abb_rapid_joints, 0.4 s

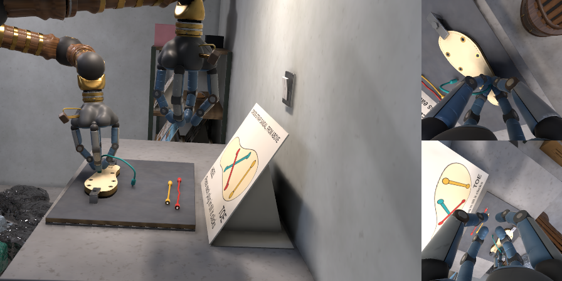R joints 23 96 -83 53 90 -99 -135, 885 -211 271, 0 0 -100, -97 26 0, 30, tips 0 -25 179, 25 0 179, 0 25 179, -25 0 179. L joints 39 80 -95 112 74 -81 82, 642 67 65, 11 -12 -99, -98 -15 -10, 4, tips 0 9 180, 12 -1 180, 0 -14 180, -11 1 179. Torso joints 324. Camera 886 -1251 468, 6 97 -23, 100 -4 7
T_ROB_R: MoveAbsJ [23.4,95.8,-82.9,53.1,90.3,-98.7,-134.8], vmax, fine, tool0;
T_ROB_R: g_MoveTo 30.0;
T_ROB_R: Set_thumb [0.0,-25.0,178.9];
T_ROB_R: Set_index [24.8,0.0,178.9];
T_ROB_R: Set_middle [0.5,24.5,178.7];
T_ROB_R: Set_ring [-24.6,-0.1,179.1];
T_ROB_L: MoveAbsJ [39.0,79.7,-94.7,111.9,74.0,-81.0,82.1], vmax, fine, tool0;
T_ROB_L: g_MoveTo 3.6;
T_ROB_L: Set_thumb [0.0,9.3,179.9];
T_ROB_L: Set_index [12.3,-0.7,180.2];
T_ROB_L: Set_middle [-0.4,-13.8,179.8];
T_ROB_L: Set_ring [-10.6,0.7,179.5];
Set_torso [323.9];

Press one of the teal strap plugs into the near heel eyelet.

T_ROB_R: MoveAbsJ [23.1,95.8,-83.0,52.5,90.3,-98.8,-135.2], vmax, fine, tool0;
T_ROB_R: g_MoveTo 29.8;
T_ROB_R: Set_thumb [0.0,-24.5,178.4];
T_ROB_R: Set_index [24.6,-0.3,178.3];
T_ROB_R: Set_middle [0.5,24.6,178.6];
T_ROB_R: Set_ring [-24.9,-0.5,178.7];
T_ROB_L: MoveAbsJ [38.0,79.3,-94.9,110.2,74.1,-81.1,81.5], vmax, fine, tool0;
T_ROB_L: g_MoveTo 0.0;
T_ROB_L: Set_thumb [0.0,2.2,176.1];
T_ROB_L: Set_index [1.2,0.1,174.5];
T_ROB_L: Set_middle [-0.4,-2.7,174.6];
T_ROB_L: Set_ring [-1.8,0.3,174.8];
